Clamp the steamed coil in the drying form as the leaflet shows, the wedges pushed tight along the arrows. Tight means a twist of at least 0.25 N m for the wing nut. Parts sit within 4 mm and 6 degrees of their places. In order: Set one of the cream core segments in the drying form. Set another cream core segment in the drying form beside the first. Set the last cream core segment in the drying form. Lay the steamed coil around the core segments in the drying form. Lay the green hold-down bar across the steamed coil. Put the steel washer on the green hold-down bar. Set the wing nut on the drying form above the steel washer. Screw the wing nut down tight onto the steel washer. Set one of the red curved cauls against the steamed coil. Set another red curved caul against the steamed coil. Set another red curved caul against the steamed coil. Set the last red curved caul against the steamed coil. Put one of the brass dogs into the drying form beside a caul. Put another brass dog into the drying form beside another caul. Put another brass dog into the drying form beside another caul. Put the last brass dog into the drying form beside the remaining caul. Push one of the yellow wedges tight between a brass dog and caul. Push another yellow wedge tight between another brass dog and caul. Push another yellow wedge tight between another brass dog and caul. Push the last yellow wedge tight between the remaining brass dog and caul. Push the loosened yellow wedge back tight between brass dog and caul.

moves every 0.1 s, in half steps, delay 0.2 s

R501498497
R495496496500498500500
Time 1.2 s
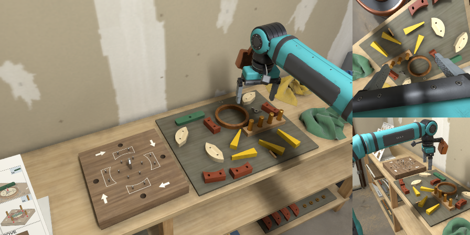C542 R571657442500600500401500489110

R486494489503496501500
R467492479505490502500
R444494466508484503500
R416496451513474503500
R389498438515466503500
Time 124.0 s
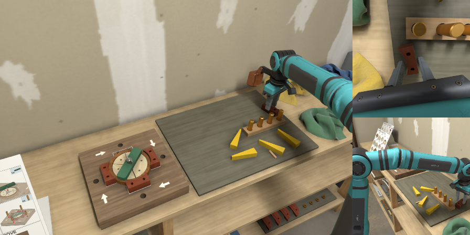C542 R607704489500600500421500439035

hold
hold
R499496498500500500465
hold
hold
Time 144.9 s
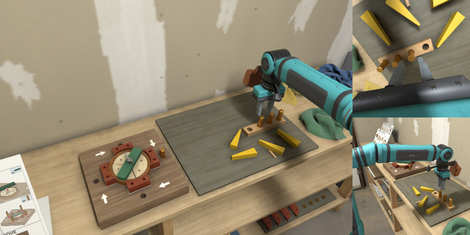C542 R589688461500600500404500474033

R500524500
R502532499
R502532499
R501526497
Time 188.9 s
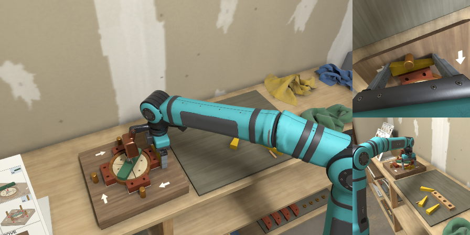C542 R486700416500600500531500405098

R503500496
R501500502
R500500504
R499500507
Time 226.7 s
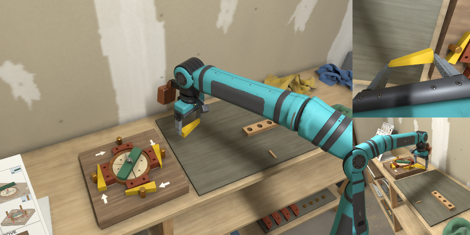C542 R513685439501600500430501428098

R327498474499534503500
R327498474498534501500
R329498473498532501500
R336500474500532500500
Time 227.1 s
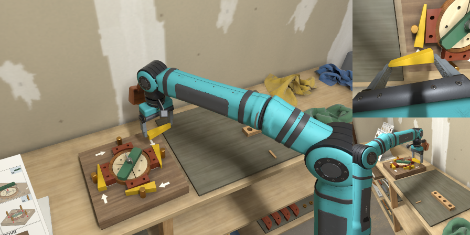C542 R481684435500600500416501445098

R356506478501528502500
R383512482501524502500
R417512487499516503500
R445510490499510503500
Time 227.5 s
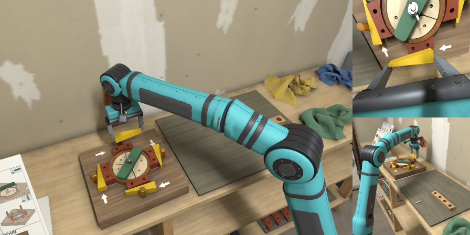C542 R456685431501600500409501460098

R472506494
hold
hold
hold
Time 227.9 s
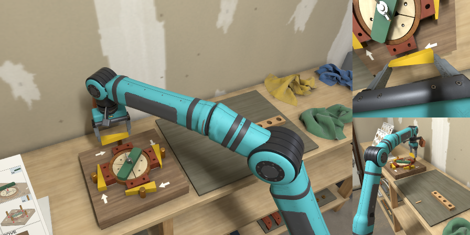C542 R444687429500600500406500467098

R502500499
R504504498
R504514498
R504522498
R505528497
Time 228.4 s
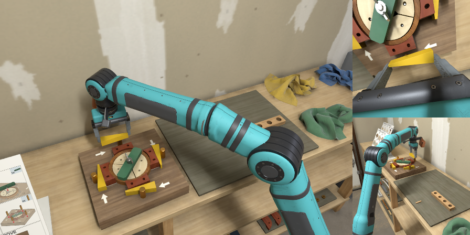C542 R444688429500600500406500467098

R506530499
R509528500
R510528502
R509528500
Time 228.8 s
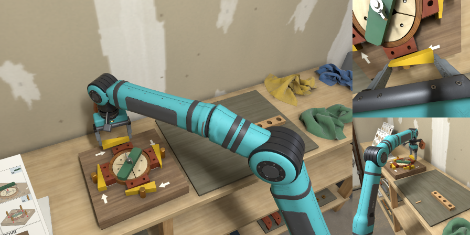C542 R445693429500600500406500467098

R506526499
R504522498
R502514499
hold
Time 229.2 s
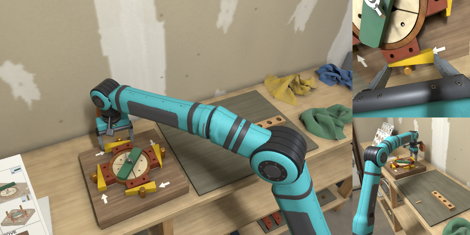C542 R446699430500600500406500467098

R501502497
hold
hold
hold
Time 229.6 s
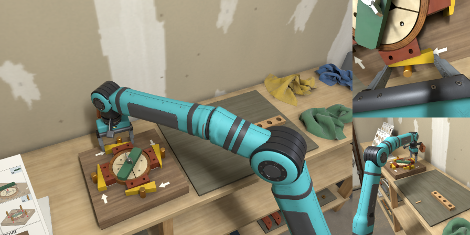C542 R446700430500600500406500467098

R504496500
R509496500500502500500
R515498503
R518498504500504500500
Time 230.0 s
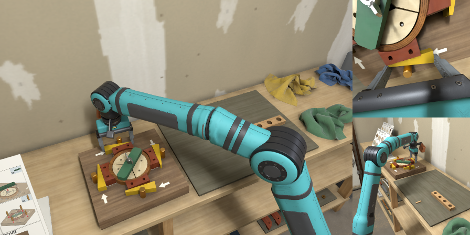C542 R446700430500600500406500467098

R521498505
R518498504
R513498503
hold
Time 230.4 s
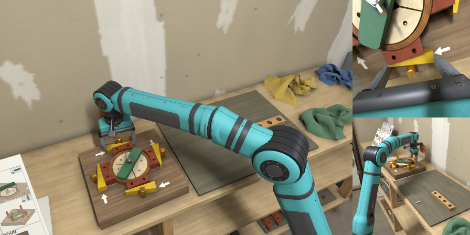C542 R448700430500600500405500468099

hold
hold
hold
R501498497
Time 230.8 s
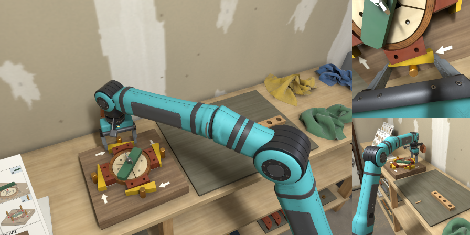C542 R448700431500600500405500469098

hold
hold
R501498497
hold
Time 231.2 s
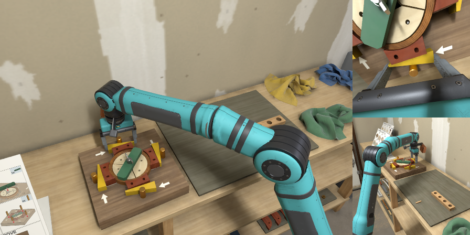C542 R448700431500600500405500469098

R501498497
hold
hold
hold
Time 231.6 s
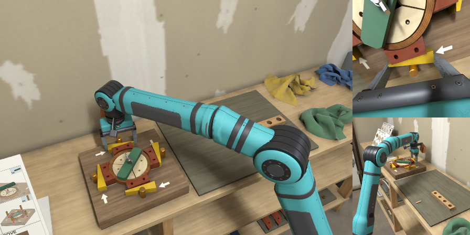C542 R448700431500600500405500469098

hold
hold
hold
R501498497500500500511
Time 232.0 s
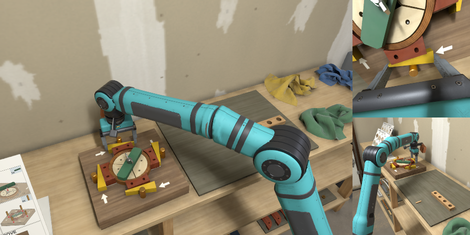C542 R448700431500600500405500469098

R504496498
R504486500
R504472500
R504446495
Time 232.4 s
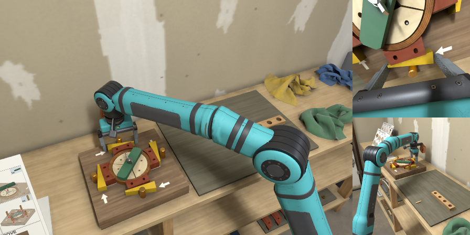C542 R448701430500600500405500469109

R505424488
R514414470
R524418450
R537440420
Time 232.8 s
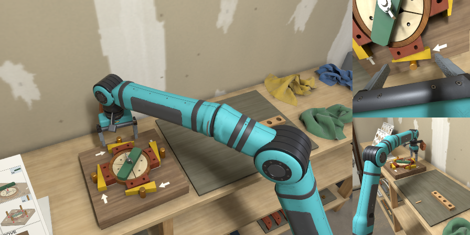C542 R449692430500600500405500469109

R551460393
R563480369
R569492354
R571506349
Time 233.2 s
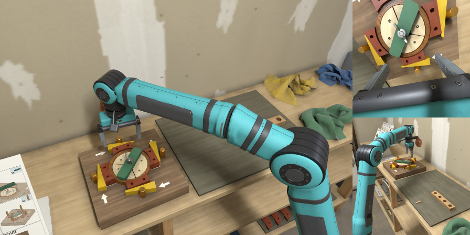C542 R453683419500600500405500469109

R568518352
R561534370
R551542390
R538536422
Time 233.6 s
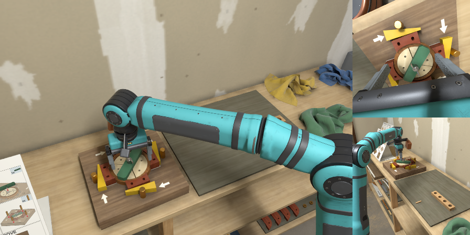C542 R466684392500600500405500469109

R524524447
R515508472
R507502487
hold
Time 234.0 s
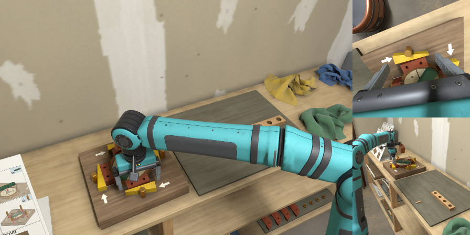C542 R472690379500600500405500469109

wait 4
R503496496
hold
hold
R502502499
R502508499
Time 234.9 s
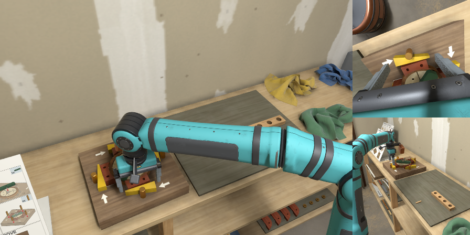C542 R472691378500600500405500469109

R502520499
R504530498
R504536498
R504538498
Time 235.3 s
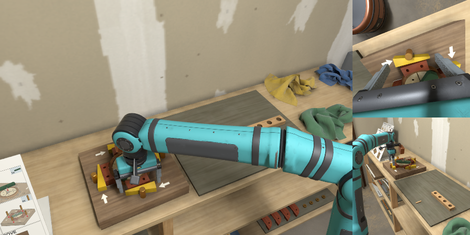C542 R472692378500600500405500469109

R502530499
R501522497
R501512497
hold
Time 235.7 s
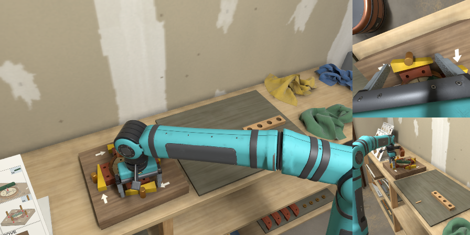C542 R473698378500600500405500469109

hold
hold
R502496499500500500460
R502496499500500500460
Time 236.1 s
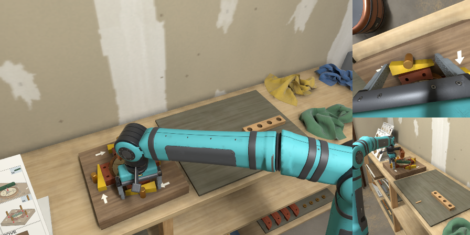C542 R472700378500600500405500469109

R502498499500500500460
R502498499500500500490
R502498499502500499490
R502498499502500499490
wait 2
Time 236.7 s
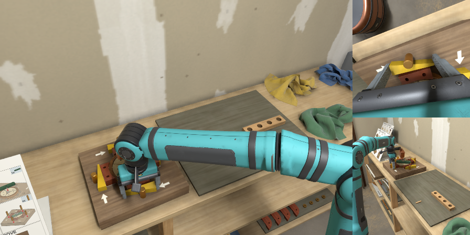C542 R472700378500600500405500469099

R502498499500500500500
hold
hold
R504498498
R504498500
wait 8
R505498502
R505498502500496500500
hold
R505498502502494499500
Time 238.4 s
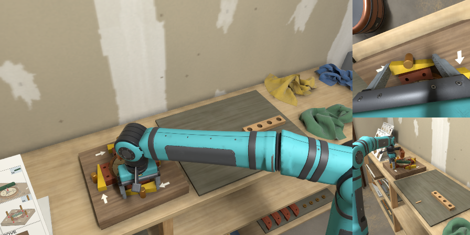C542 R472700378500600500405500469099

hold
R504498500502494499500
hold
hold
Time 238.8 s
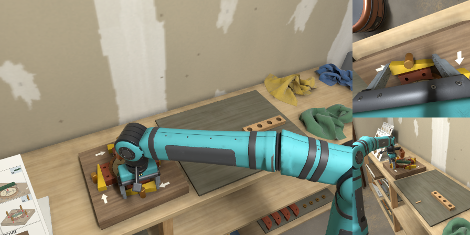C542 R472700379500600500406500467099

hold
hold
R504498498502502499500
hold
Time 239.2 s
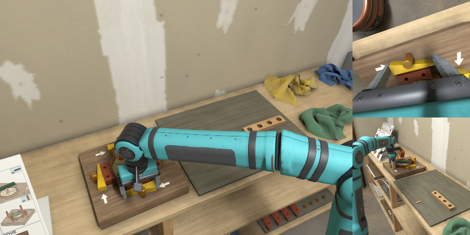C542 R472700379500600500406500465099

R501498497
R501498497500500500500
hold
hold
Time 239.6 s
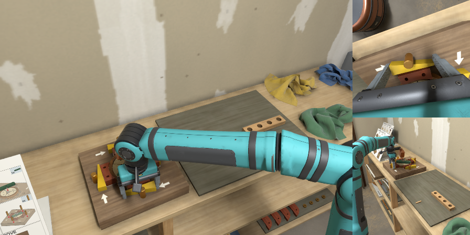C542 R472700378500600500406500467099

hold
R501498497500498500511
R502498499
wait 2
R504490498
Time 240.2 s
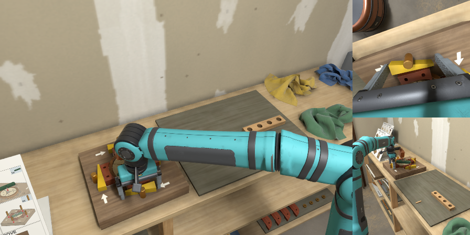C542 R472700378500600500406500466110

R504478498
R503456501
R504428503500496500500
R507414514500484500500
R513414529500466500500
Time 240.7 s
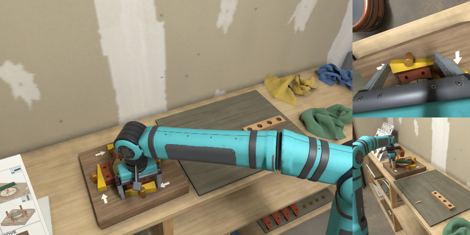C542 R472698379500600500406500466110

R520432553500444500500
R528458576500422500500
R532478594500404500500
R538492609502392499500
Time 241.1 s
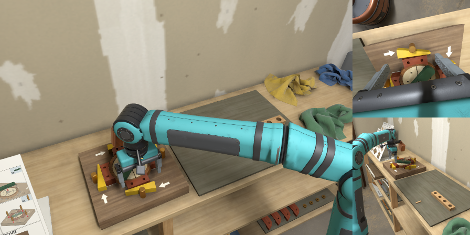C542 R474685383500600500413500451110

R540496612503384501500
R541498614503382501500
R539498606500390500500
R533502595500402500500
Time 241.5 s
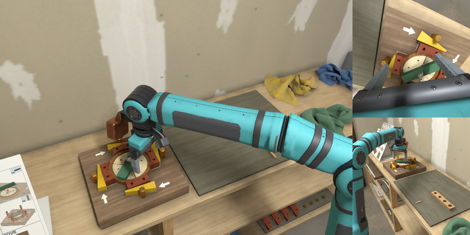C542 R479682400500600500454500411110

R527512574500422500500
R520528553502444499500
R514538531502466499500
R507540514
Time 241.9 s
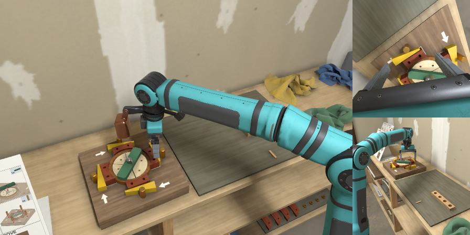C542 R484683417500600500511500401110

R505530504
hold
hold
hold
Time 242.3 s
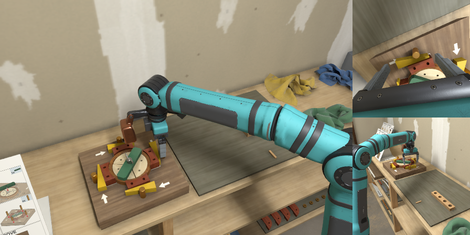C542 R486690421500600500526500404110

hold
R499502498500494500500
R497510499500488500500
R496522500500486500500
R497532499500490500500
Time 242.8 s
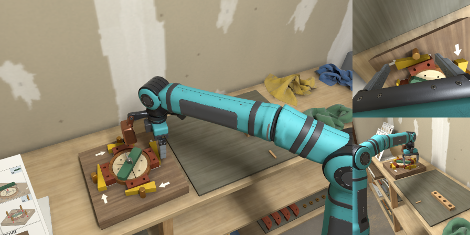C542 R486691421500600500527500404110

R499538498
R501538497
R502532499
R502524499
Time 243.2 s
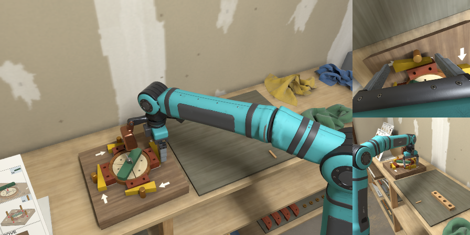C542 R485695421500600500533500406110

R499512498
R495502496
hold
hold
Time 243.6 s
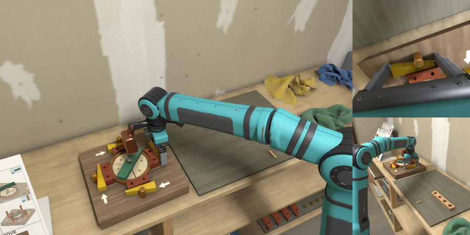C542 R485700421500600500533500406110

hold
R502496499501500502460
R502498499501500502460
R504498498500500500460
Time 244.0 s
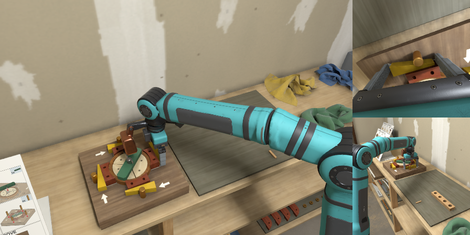C542 R484700421500600500533500406110

R503498496500500500490
R501498497500500500490
R501498497500500500490
hold
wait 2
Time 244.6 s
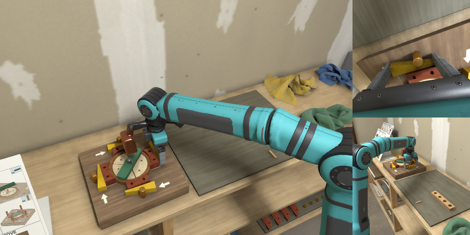C542 R484700420500600500533500406099

hold
R504490498
R505482497
R506466499
R505454497
R504446498
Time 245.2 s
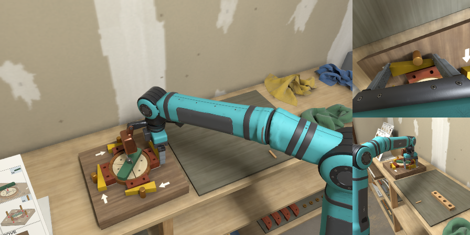C542 R484699420500600500533500406099

R504448498
R504456498
R504466498
hold
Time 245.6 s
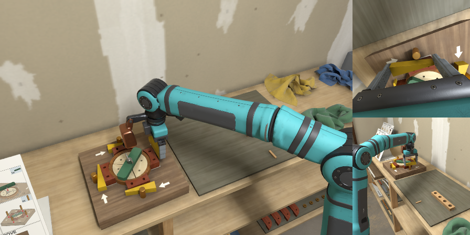C542 R485692420500600500533500406099

hold
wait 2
R502500499
R502504499
R502514499
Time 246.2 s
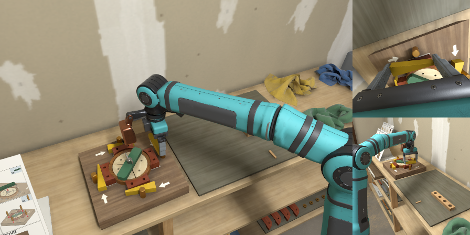C542 R485688420500600500533500406099

R504520498
R504526495
R505528493
R504528491
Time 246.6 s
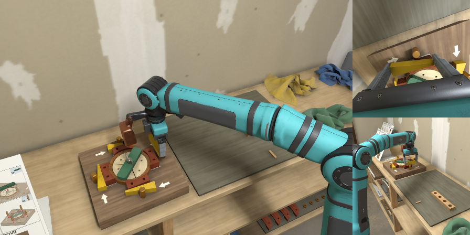C542 R485690420500600500533500406099

R504528491
R503526494
R503526496
R501520497
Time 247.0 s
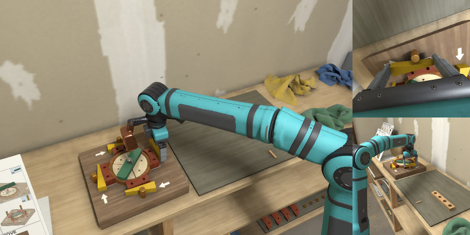C542 R485695419500600500533500406099

R502514499
R502508499
hold
hold
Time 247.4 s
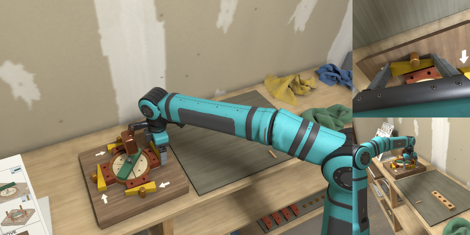C542 R485700419500600500533500406099

hold
R503496496
R503496494
R503496489500502500500
R506498486
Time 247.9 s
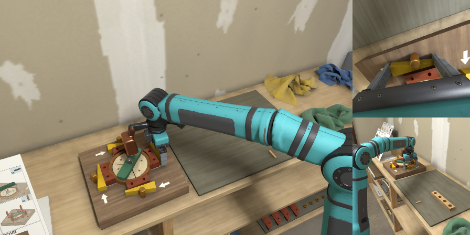C542 R485700419500600500533500406099

R505498484
R507498483
R506498486
R505498488500502500500
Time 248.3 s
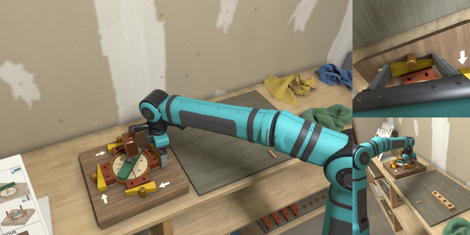C542 R486700418500600500532500405099

hold
hold
hold
hold
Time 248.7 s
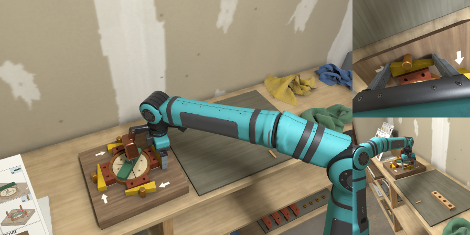C542 R487700415500600500531500405099

R501498502
hold
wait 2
R501498502
hold
